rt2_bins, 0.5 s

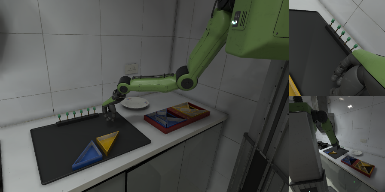R 535 -332 81, -10 4 -99, 86 -51 -11, 14, tips 14 32 125, 23 61 126, 7 61 126, -10 40 66. Base. Camera 375 511 550, -1 -93 -36, -100 -1 6

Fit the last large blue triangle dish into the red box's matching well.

0 128 128 128 128 128 128 219 128 128 128 128 128 128 128 128 128 128 128 128 128 128 182
